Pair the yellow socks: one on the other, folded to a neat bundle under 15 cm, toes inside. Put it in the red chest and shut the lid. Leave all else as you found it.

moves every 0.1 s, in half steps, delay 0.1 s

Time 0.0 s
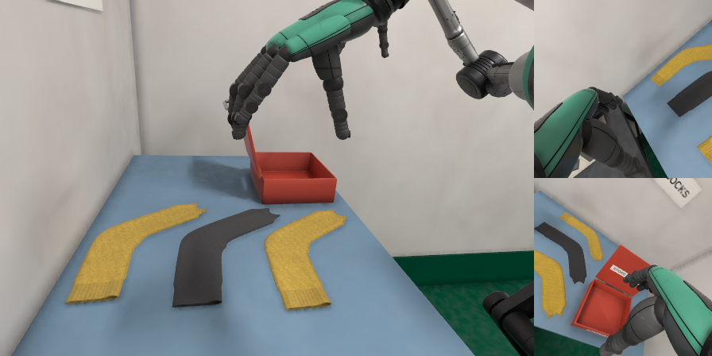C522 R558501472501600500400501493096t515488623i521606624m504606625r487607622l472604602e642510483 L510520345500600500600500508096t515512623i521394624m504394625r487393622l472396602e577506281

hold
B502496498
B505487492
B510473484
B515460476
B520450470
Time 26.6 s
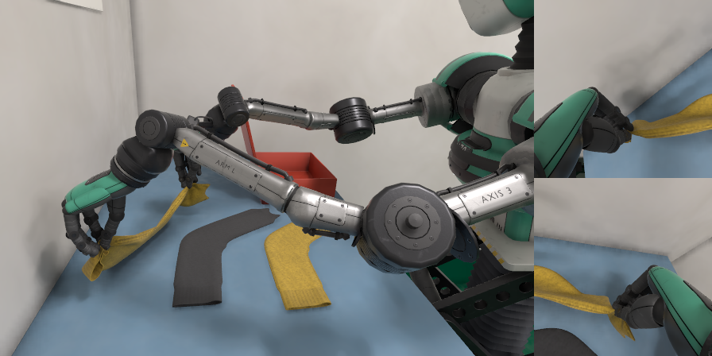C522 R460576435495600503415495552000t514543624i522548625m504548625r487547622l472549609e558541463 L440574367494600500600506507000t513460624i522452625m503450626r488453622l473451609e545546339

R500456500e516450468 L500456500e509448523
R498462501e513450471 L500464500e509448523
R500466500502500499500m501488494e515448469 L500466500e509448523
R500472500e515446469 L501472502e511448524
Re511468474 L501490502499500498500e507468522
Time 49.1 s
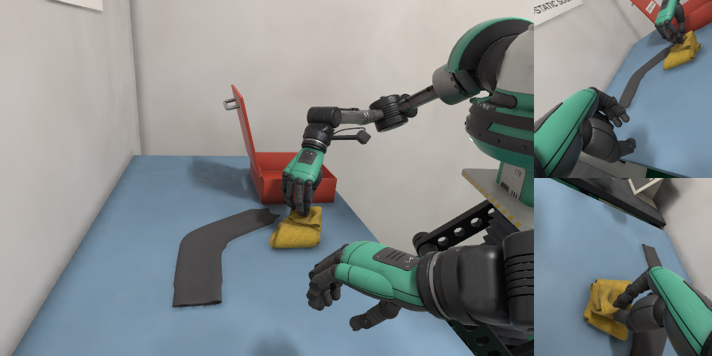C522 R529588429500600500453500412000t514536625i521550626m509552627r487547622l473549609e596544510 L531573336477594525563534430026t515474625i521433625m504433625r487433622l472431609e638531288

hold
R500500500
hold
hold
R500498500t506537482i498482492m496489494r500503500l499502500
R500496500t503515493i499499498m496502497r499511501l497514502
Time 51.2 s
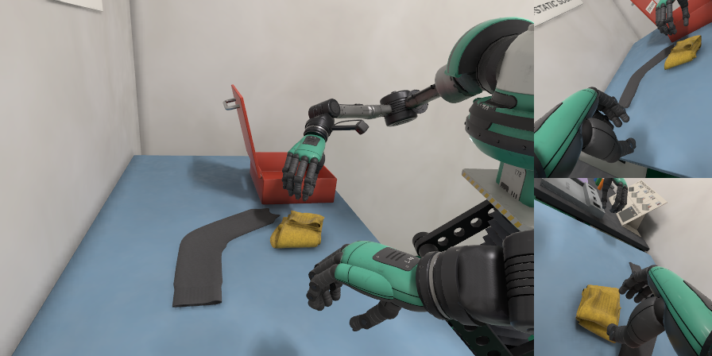C522 R530580433491597478464476410050t515514624i521580625m504579625r487580621l472582609e606541518 L531573336477594525563534430026t515474625i521433625m504433625r487433622l472431609e638531288

R511562502488502504500
R508560501489502506500
R507552500491500504500
R503542500492500503500
R503534500
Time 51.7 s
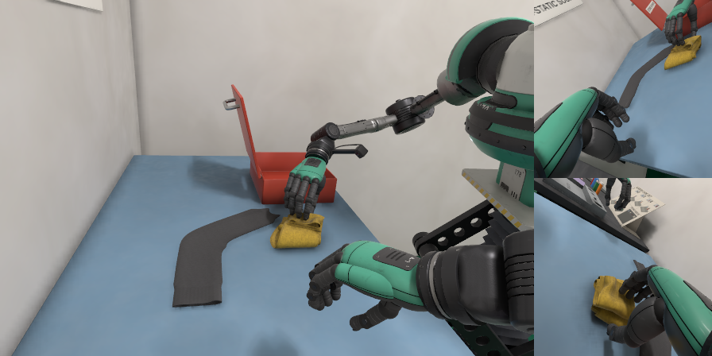C522 R532594433488594469464467413050t515514624i521580625m504579625r487580621l472582609e612546517 L531573336477594525563534430026t515474625i521433625m504433625r487433622l472431609e638531288

R500528500
R500516500
hold
hold
Rt499498501
hold
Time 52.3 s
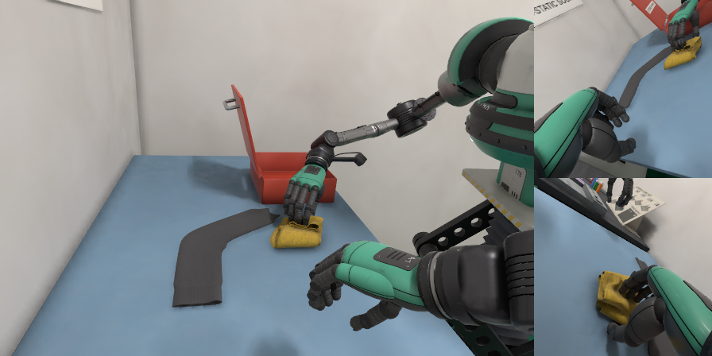C522 R532597433487594468464466413049t516516624i521580625m504580625r487580621l472582609e613548516 L531573336477594525563534430026t515474625i521433625m504433625r487433622l472431609e638531288

Rt499504500i500495500m500495500r500495500l500495500
R499508496t499504500
R498508494498500501500i500495500m500495500r500495500l500495500
R497508492t500503500i500495500m500495500r500495500l500495500
R498508494498500501500t500503500i500495500m500495500r500495500l500495500
R498508494t500503500i500495500m500495500r500495500l500495500 L500500500
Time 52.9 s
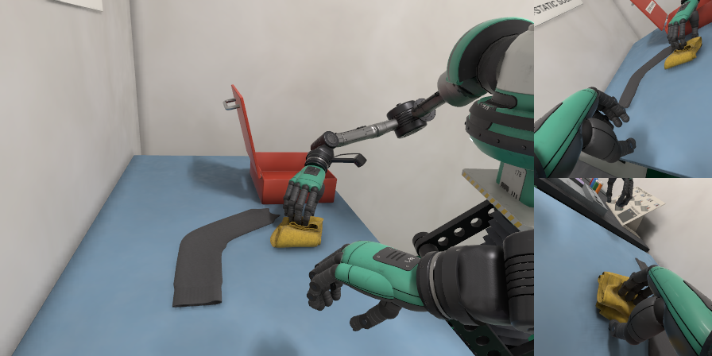C522 R532598433487594468464465413038t515521624i521574625m504574625r487574622l472576609e613549515 L531573336477594525563534430026t515474625i521433625m504433625r487433622l472431609e638531288

R499508496497500500500t500502500i500494500m500495500r500495500l500495500
R498508494497500500500t500503500i500494500m500495500r500495500l500495500
R498508494496500501500i500494499m500495500r500495500l500495500
R498508494t500503500i500493499m500495500r500495500l500495500
R499510496498500501500t500503501i500494500m500496501r500495500l500495500
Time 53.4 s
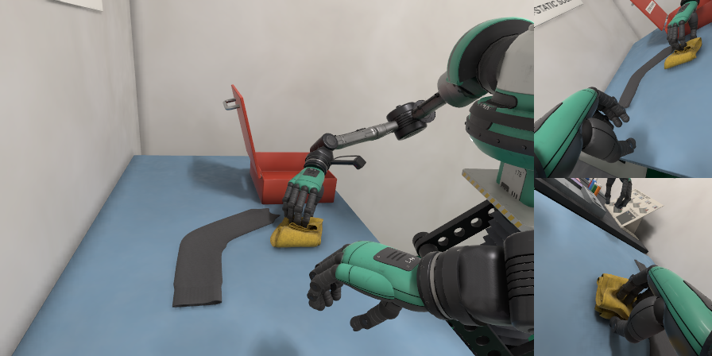C522 R531598431486593465465462414027t515525624i521567626m504567625r487566622l472567609e612550514 L532573336477594525563534430026t515474625i521433625m504433625r487433622l472431609e638531288

R499510496498500501500m500496500r500495500l500495500
R499510496496500501500t499504500i500495500m500495500r500495500l500495500
R499512496496500501500t499506500i500493500m500495500r500495500l500495500
R499514496494500502500i500493499m500495500r500494500l500495500
R499514496491500502500t500506500i500492499m500495500r500494500l501495500
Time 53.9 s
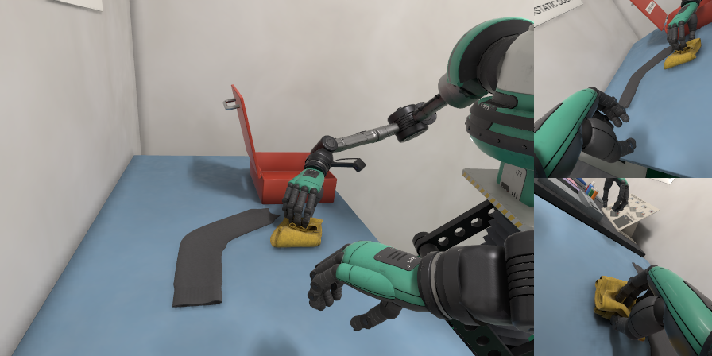C522 R530598430484591462465459416018t515528625i521562626m504562625r487559622l472559609e613551513 L532573336477594525563534430026t515474625i521433625m504433625r487433622l472431609e638531288

Rt500506498i500494498m500499499r500496499l501497500
Rt501518494i499488496m500496498r500497499l500498500
R500514497t503531488i499482493m500492497r501497499l500499500
Rt505539481i499477490m500489496l500499500
R500504497e495496504
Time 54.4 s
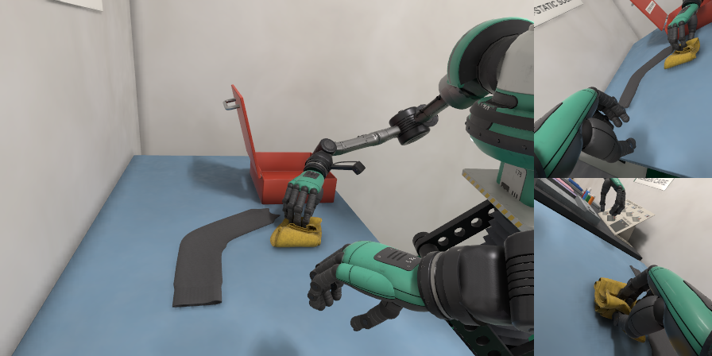C522 R530598429482589458466454418009t515535624i521559626m504559624r487554622l472555609e614553512 L532573336477594525563534430026t515474625i521433625m504433625r487433622l472431609e638531288

R499490496t505533483e493490508
R497474492i503476490e489486508
R496462491502500499500t506533483m501490496r500497500l500499500
R495452486508500497500i503475490
R494442482515500494500l500499500
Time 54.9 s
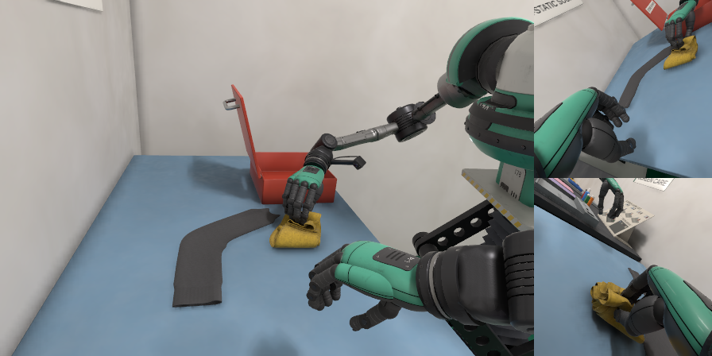C522 R529594428483589458466455417005t514538623i518559626m503557624r488553622l472554609e613551514 L531573336477594525563534430026t515474625i521433625m504433625r487433622l472431609e638531288

R495448484517500493500t505534482r500497499l500499500
R497472492i498475489m501490496l500498500
Ri498475489
R500500500t504535482
Rm500489495
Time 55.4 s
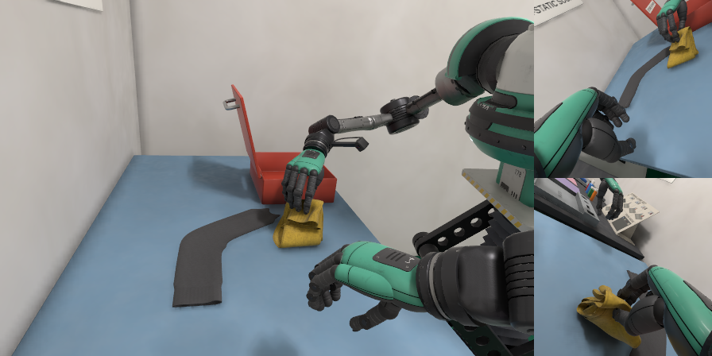C522 R529585425487593467464464414005t516537624i522558627m504557625r487551622l472551609e607546515 L531573336477594525563534430026t515474625i521433625m504433625r487433622l472431609e638531288

Ri498475489r500498499
hold
Rt504536481r500497500
Ri497474488l500499500
hold
Rr501498499
hold
R499478508502506499500
R495442524505516496500
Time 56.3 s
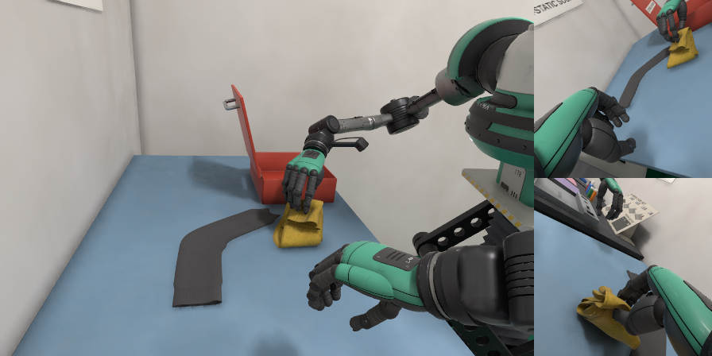C522 R529585425487593467464464414004t516537624i522557627m503556625r487550622l472550609e607546515 L531573336477594525563534430026t515474625i521433625m504433625r487433622l472431609e638531288

R492412536505524494500
R490404540505526494500
R491404542505528494500
R489406543505528494500m502489495
R487416549505530494500t505537481i497475489
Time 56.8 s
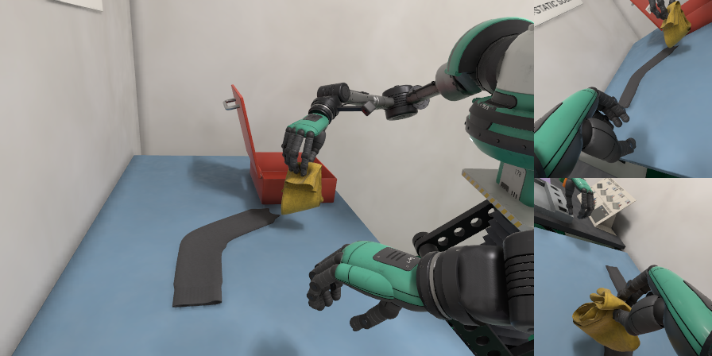C522 R526563435485595474445470422004t515537624i522557627m503556625r487550622l472550609e607537521 L531573336477594525563534430026t515474625i521433625m504433625r487433622l472431609e638531288

R482432563506532491500
R479454580506534491500
R475476591507534492500i497475488
R474492596507534492500t506538480
R474498599508536491500r500497499l500499500
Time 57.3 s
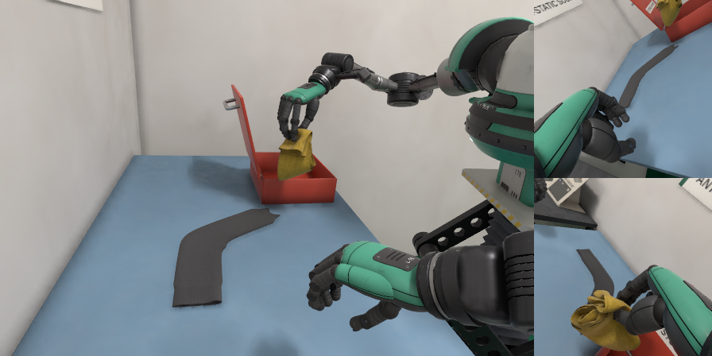C522 R521551454485597483423478440004t514537624i522555627m505556625r487550623l472550609e610528527 L531573336477594525563534430026t515474625i521433625m504433625r487433622l472431609e638531288

R474500599508536491500t506538481e520470517
R474500599507536492500
R473508595507534492500
R474520586507532492500
R477538569505526494500t508538480
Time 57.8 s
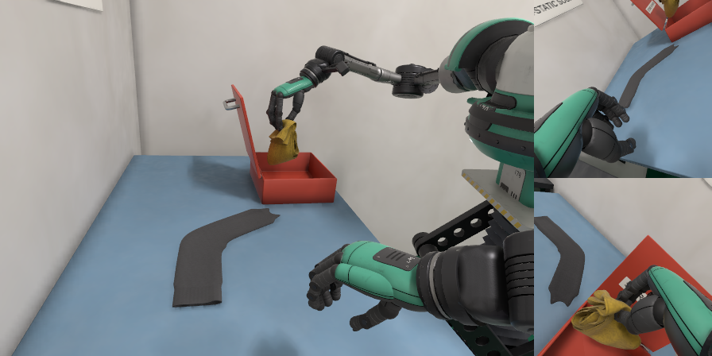C522 R514552479488599493407487465004t512537624i521555626m505557626r487550623l472549609e615522531 L531573336477594525563534430026t515474625i521433625m504433625r487433622l472431609e638532288

R481556551505520496500i498476489
R483568535503514498500
R485574526503510498500
R491572522502508499500m500488494
R503568518502506499500
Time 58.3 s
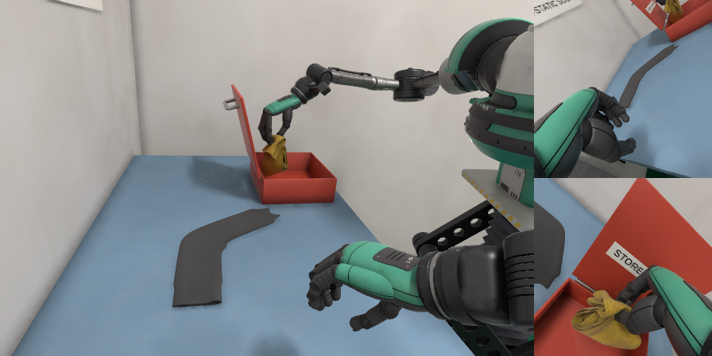C522 R510567490491600498403491479003t512537624i521554626m505557626r487550623l472549609e615525530 L531573336477594525563534430026t515474625i521433625m504433625r487433622l472431609e638531288

R515558514
R523548511
R529544506501502502500
R531542505
R531542505
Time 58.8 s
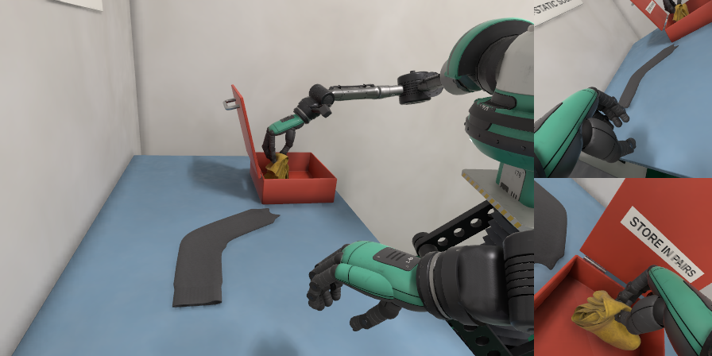C522 R515581493491600499402491481003t511537624i521554626m504557625r487550623l472549609e620527530 L531573336477594525563534430026t515474625i521433625m504433625r487433622l472431609e638531288

R529542506
R529544506
R530542503499500498500
R524534505
hold
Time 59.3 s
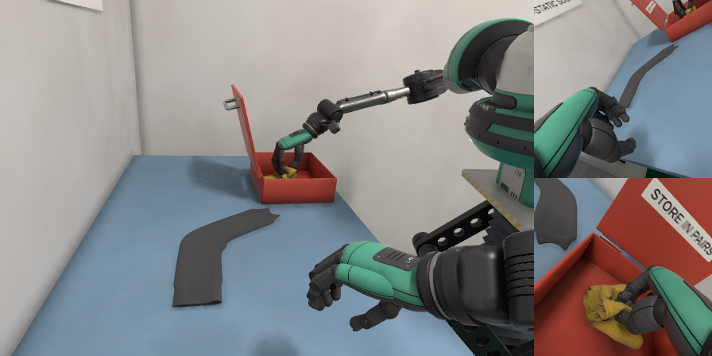C522 R522591494492600499402491481003t511537624i521554626m504557625r487549623l472549609e625525531 L531573336477594525563534430026t515474625i521433625m504433625r487433622l472431609e638531288

R504506502
hold
hold
hold
hold
R500502500
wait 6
R503496500t508538481
R504492499500500500500t507528488i499485493m500494497r500504500l498506501
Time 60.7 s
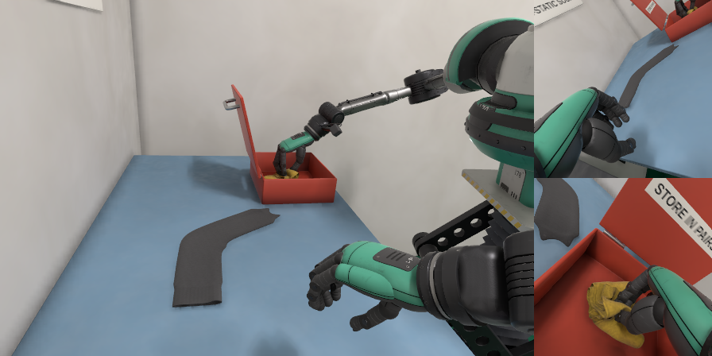C522 R523592494491600498402491481003t511536624i521554626m504556625r487549623l472549609e626525532 L531573336477594525563534430026t515474625i521433625m504433625r487433622l472431609e638531288

R506492501t505503497i500508500m499510500r499517501l497516502
Rt504481500i499520500m500523500r499525500l499529501
R503498500t503473501i499523500m500520500r500523499l502528499
R504498499t501472501i498522498m500517500r502513499
R506498501t500488500i499512499m500507500r502510499l502508498
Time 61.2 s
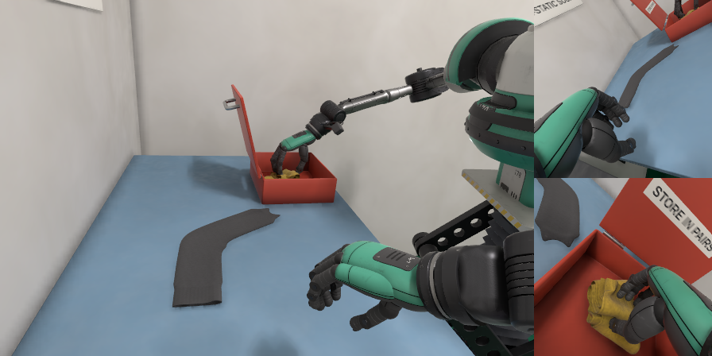C522 R524591494491600498402491481043t515517625i521574626m504577626r486575622l471580610e627524532 L531573336477594525563534430026t515474625i521433625m504433625r487433622l472431609e638531288

R504496502t500498500i500505500m500503500
R504496502i501500500
R504496502
R506498501
R506498501
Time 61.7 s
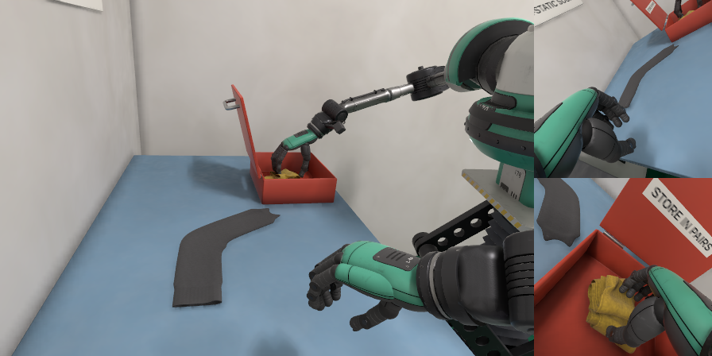C522 R525590495491600499402491481055t515511625i521582625m504582626r488583622l472584609e628522533 L531573336477594525563534430026t515474625i521433625m504433625r487433622l472431609e638531288

R506496501
R504492499
R504474499
R503454500
R504442502
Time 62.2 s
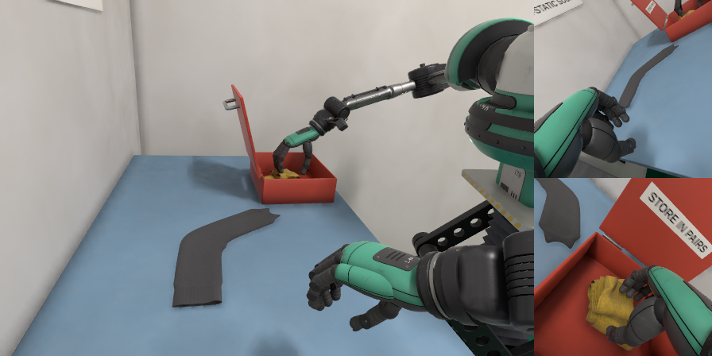C522 R526587495491600498402491481055t515512625i521582625m504582626r488583622l472584609e629521533 L531573336477594525563534430026t515474625i521433625m504433625r487433622l472431609e638531288

R503438500
R501426502501500494500
R500412503502500489500
R498402501502500486500
R498400501502500486500
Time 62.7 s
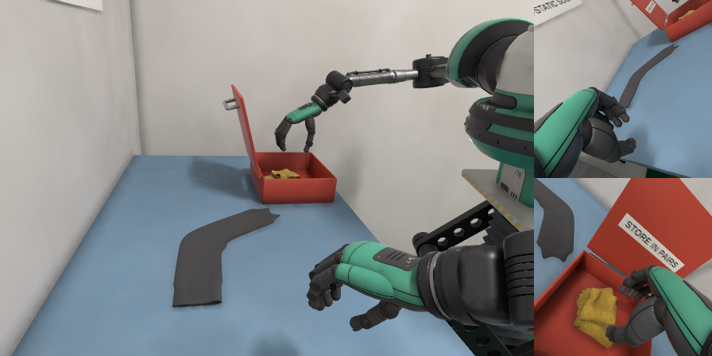C522 R527568495496600499402496482055t515512625i521582625m504582626r488583622l472584609e630514534 L531573336477594525563534430026t515474625i521433625m504433625r487433622l472431609e638531288

R500400503502500486500
R500406503503500488500
R500440500e479498498
R500476500
R501498502500500497500
